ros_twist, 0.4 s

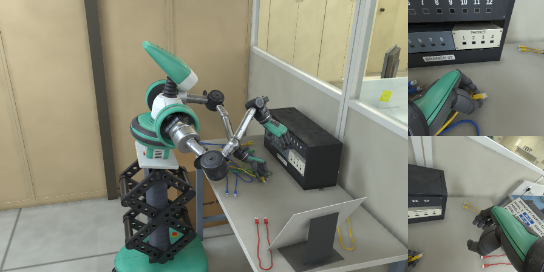R 486 -343 1051, 13 15 -98, 77 -64 0, 40, tips 15 19 124, 21 74 125, 4 74 125, -13 75 122, -28 77 109. L 501 -171 775, 13 -57 -81, -98 -18 -4, 4, tips 15 -32 124, 16 -58 125, 6 -44 74, -10 -40 66, -21 -39 59. Base. Camera -201 -1743 1776, 22 89 -41, 97 -24 0

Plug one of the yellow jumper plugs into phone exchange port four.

right_twist: {linear: {x: 0.000, y: 0.000, z: 0.000}, angular: {x: 0.00, y: 0.00, z: 0.00}}
right_gripper: {position: 0.040}
right_thumb: {thumb_x: 0.000, thumb_y: 0.000, thumb_z: 0.000}
right_index: {index_x: 0.000, index_y: 0.000, index_z: 0.000}
right_middle: {middle_x: 0.000, middle_y: 0.000, middle_z: 0.000}
right_ring: {ring_x: 0.000, ring_y: 0.000, ring_z: 0.000}
right_little: {little_x: 0.000, little_y: 0.000, little_z: 0.000}
left_twist: {linear: {x: 0.005, y: 0.002, z: -0.005}, angular: {x: 0.00, y: 0.00, z: 0.00}}
left_gripper: {position: 0.000}
left_thumb: {thumb_x: 0.001, thumb_y: -0.013, thumb_z: -0.004}
left_index: {index_x: 0.001, index_y: 0.010, index_z: -0.001}
left_middle: {middle_x: 0.000, middle_y: 0.000, middle_z: -0.009}
left_ring: {ring_x: 0.000, ring_y: 0.000, ring_z: -0.008}
left_little: {little_x: 0.002, little_y: 0.000, little_z: -0.009}
cmd_vel: {linear: {x: 0.000, y: 0.000}, angular: {z: 0.000}}
